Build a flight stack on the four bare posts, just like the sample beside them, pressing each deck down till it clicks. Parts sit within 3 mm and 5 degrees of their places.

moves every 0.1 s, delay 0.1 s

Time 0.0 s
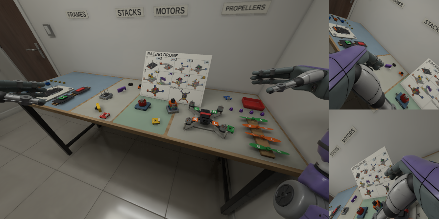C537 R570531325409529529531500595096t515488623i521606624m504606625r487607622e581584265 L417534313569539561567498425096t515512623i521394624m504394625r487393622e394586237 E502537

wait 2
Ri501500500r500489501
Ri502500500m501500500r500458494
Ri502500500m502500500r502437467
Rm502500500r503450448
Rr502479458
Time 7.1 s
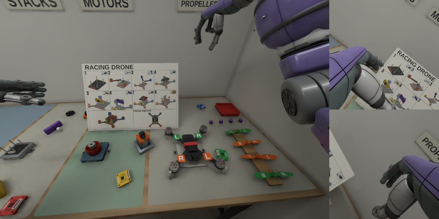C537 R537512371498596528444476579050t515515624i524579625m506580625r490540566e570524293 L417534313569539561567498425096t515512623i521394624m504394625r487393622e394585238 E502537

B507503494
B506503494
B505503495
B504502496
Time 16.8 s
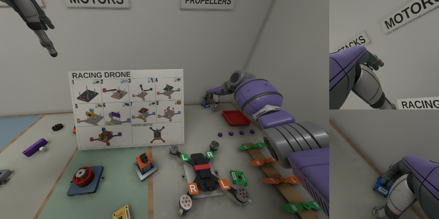C537 R564592383499600501460499591051t515514624i524579625m506581625r490540566e573554288 L422505337489587547546547424096t515512623i521394624m504394625r487393622e390527273 E502537

R501502491
R502502489
R502502487m501499500
R502501486
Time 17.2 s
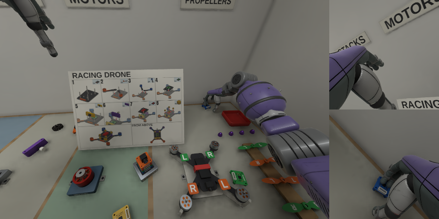C537 R564592379499600501460498592050t515514624i524579625m506580625r490540566e577558286 L422505337489587547546547424096t515512623i521394624m504394625r487393622e390527273 E502537

R502501487
R501501489m500499500
R500500492
R500496497
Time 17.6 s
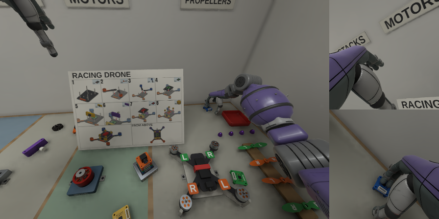C537 R565592374499600501460498592050t515514624i524579625m506580625r490540566e581563281 L422505337489587547546547424096t515512623i521394624m504394625r487393622e390527273 E502537

R499490503m500499500
R496484512
R493483519m500501500
R492485520m500501500
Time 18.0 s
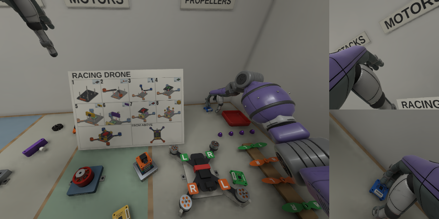C537 R565588375499600501460499592050t515514624i524579625m506579625r490540566e580560283 L422505337489587547546547424096t515512623i521394624m504394625r487393622e390527273 E502537

R493491516
R495495510
hold
hold
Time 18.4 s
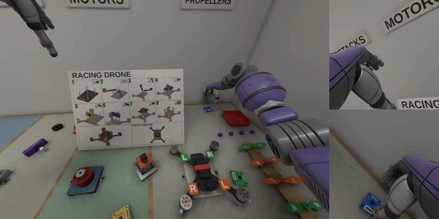C537 R562584382499600500460499591050t515514624i524579625m506579625r490540566e573552289 L422505337489587547546547424096t515512623i521394624m504394625r487393622e390527273 E502537

hold
R501508496500508500500
R501516493500514500500
R501521494500510500500
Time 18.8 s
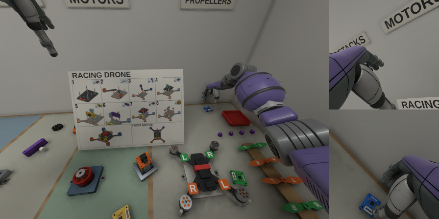C537 R562585382499600501464499593050t515514624i524579625m506579625r490540566e574554288 L422505337489587547546547424096t515512623i521394624m504394625r487393622e390527273 E502537

R501520498
R500516500
R499513500500500500500
R500508500
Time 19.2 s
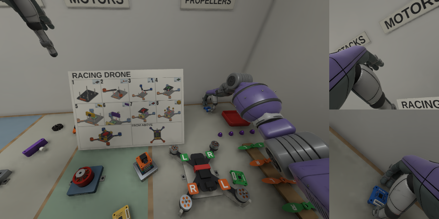C537 R562593380499600501472499596050t515514624i524579625m506579625r490540566e576560285 L422505337489587547546547424096t515512623i521394624m504394625r487393622e390527273 E502537

R500506500
hold
Rt500503500i500497500m500497500
Rt500505500i500495500m500495500
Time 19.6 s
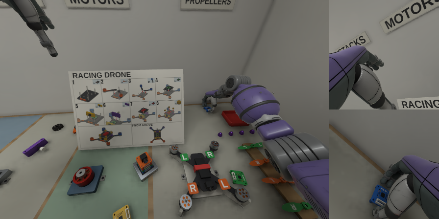C536 R562594380499600501473499596050t515514624i524579625m506579625r490540566e575561285 L422505337489587547546547424096t515512623i521394624m504394625r487393622e390527273 E502537

Ri500495500m500495500
Ri500495500m500495500
Ri500495500m500495500
Rt500505500i500495500m500495500
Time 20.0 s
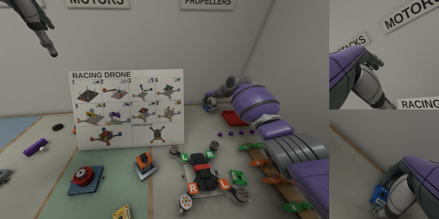C536 R562594380499600501473499596044t515515624i524574625m506574625r490540566e575561285 L422505337489587547546547424096t515512623i521394624m504394625r487393622e390527273 E502537

Rt500501500i500495500m500495500
Ri500494500m500495500
Ri500494500m500495500
Rt500501500i500494500m500495500
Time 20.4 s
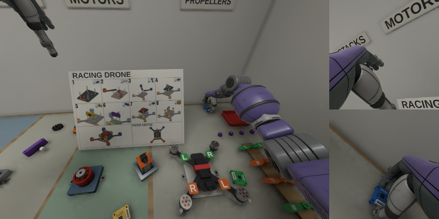C536 R562594381499600501473499596039t515514624i524569626m506567625r490540566e575561285 L422505337489587547546547424096t515512623i521394624m504394625r487393622e390527273 E502537

Ri500493499m500501500
Ri500493499
Rt500504500i500497499m500498499
Rt501509500i499496499m500495499r500501498
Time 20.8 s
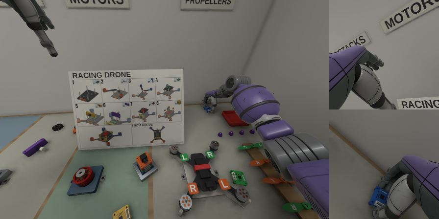C536 R562594381499600501473498596038t515513624i524565626m506567625r490540566e575561285 L422505337489587547546547424096t515512623i521394624m504394625r487393622e390527273 E502537

Rr500500497
Rr500500497
R501506499r500500497
hold
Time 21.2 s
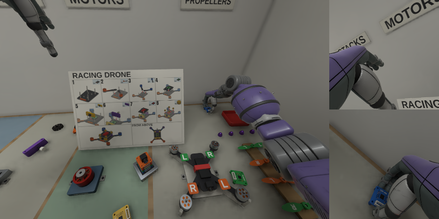C536 R562594380499600501472499596036t515514624i524565626m507565626r490540563e575561285 L422505337489587547546547424096t515512623i521394624m504394625r487393622e390527273 E502537

Rr500500497
R501505500
R500502501
R500496502499500500500r500501499
R500488501
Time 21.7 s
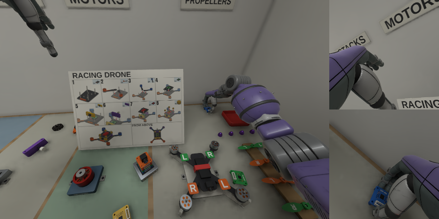C536 R562594381499600501472499596036t515514625i524565626m506565626r490540560e575561285 L422505337489587547546547424096t515512623i521394624m504394625r487393622e390527273 E502537

R499478501
R499469500501501500500
R498459499504501500500
R494453495512500500500e517501491
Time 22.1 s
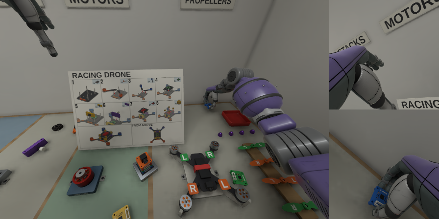C537 R561585381499600501473499596036t515514625i524565626m506565626r490541559e575557287 L422505337489587547546547424096t515512623i521394624m504394625r487393622e390527273 E502537

R487447490521500500500
R477448483524500500500
R469449480523500500500
R463451478517500502500
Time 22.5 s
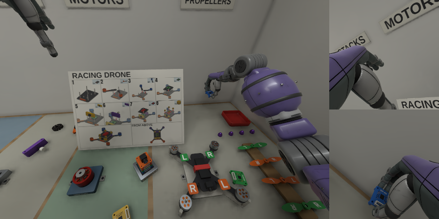C537 R554561377500595530473471592036t515514625i524565626m506565626r490541559e583562281 L422505337489587547546547424096t515512623i521394624m504394625r487393622e390527273 E502537

R459455477509500504500
R458456477504500504500
R458457477503499504500
R459457478502499504500
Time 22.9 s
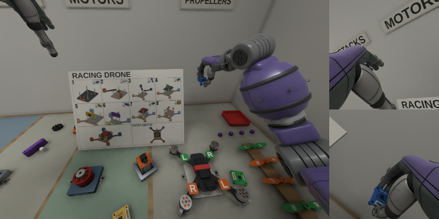C537 R537541368496590543475457587036t515514625i524565626m506565626r490541559e578559284 L422505337489587547546547424096t515512623i521394624m504394625r487393622e390527273 E502537

R459456478502499505500
R459456478502499505500
R459457477502499504500
R463462480502500503500
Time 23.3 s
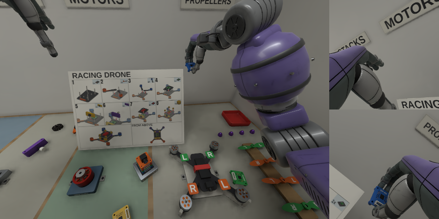C537 R522525359490588546477453585036t515514625i524565626m506565626r490541559e571552290 L422505337489587547546547424096t515512623i521394624m504394625r487393622e390527273 E502537

R471470484503500502500
R483483491
R495494497501500501500
R500500500
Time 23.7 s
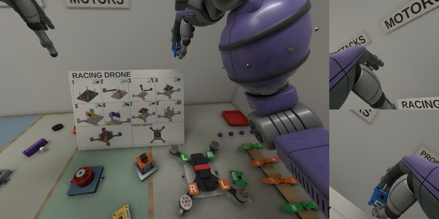C537 R509512353487586549478449584036t515514625i524565626m507565626r490541559e562544294 L422505337489587547546547424096t515512623i521394624m504394625r487393622e390527273 E502537

hold
hold
R500500500 B499501500
B498504499
B496508499
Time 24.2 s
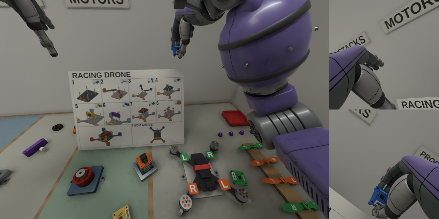C537 R509512352486586549479449584036t515514625i524565626m506565626r490541559e562544294 L422505337489587547546547424096t515512623i521394624m504394625r487393622e389527272 E502537

B495511498
B494514498
B492517497
B490520497
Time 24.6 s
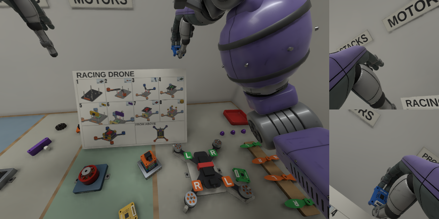C537 R509512353486586549479449584036t515514625i524565626m507565626r490541559e562544294 L422505337489587547546547424096t515512623i521394624m504394625r487393622e390527273 E502537

B489523496
B488525496
B487528496
B485531495
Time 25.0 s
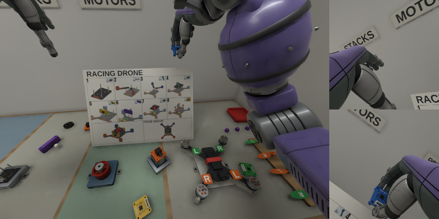C537 R509512353486586549479449584036t515514625i524565626m507565626r490541559e560544293 L422505337489587547546547424096t515512623i521394624m504394625r487393622e388527272 E502537

B485532495
B484534494
B483536494
B482537494
